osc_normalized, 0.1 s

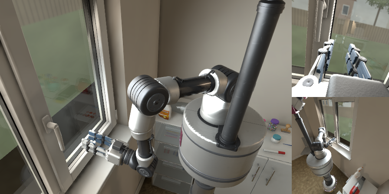R 504 274 1294, 98 2 19, 2 -100 -3, 40. Camera 83 748 1905, 29 -78 -55, -94 -35 0

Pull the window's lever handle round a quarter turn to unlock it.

[0.028, 0.135, 0.028, -0.011, -0.061, 0.019, 0.33]
